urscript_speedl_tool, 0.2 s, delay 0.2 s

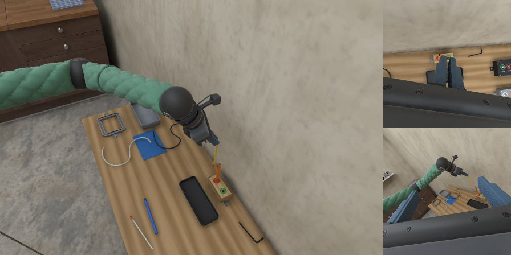R -45 403 62, 17 7 98, 94 28 -18, 110. L 93 639 531, 56 82 10, 18 0 -98, 5. Camera 956, 3 74 67, 100 -3 0

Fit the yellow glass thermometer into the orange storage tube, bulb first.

speedl(in_tool([0.000, 0.000, 0.000, 0.00, 0.00, 0.00]), a=5) # right
rq_move(0) # right
speedl(in_tool([0.015, -0.016, 0.015, 0.00, 0.00, 0.00]), a=5) # left
rq_move(241) # left
